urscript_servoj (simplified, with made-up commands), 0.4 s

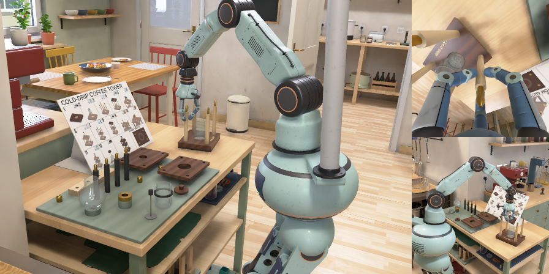R joints 48 42 87 5 48 -55, 370 -428 140, -1 0 -100, 100 6 -1, 16, tips 0 -15 145, 14 8 146, -14 8 146. Torso joints 309. Base. Camera 262 1290 657, 1 -94 -33, -100 -3 4
servoj([0.8447, 0.7296, 1.5132, 0.0819, 0.8441, -0.9613])
rq_move(227)
set_thumb([0.000, -0.015, 0.145])
set_index([0.014, 0.008, 0.146])
set_middle([-0.014, 0.008, 0.146])
set_torso([0.309])
set_base([0.000, 0.000, 0.0000])

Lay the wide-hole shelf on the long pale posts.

rq_move(104)
set_thumb([0.000, -0.050, 0.147])
set_index([0.044, 0.026, 0.147])
set_middle([-0.045, 0.026, 0.146])
set_base([0.000, 0.000, -0.0001])
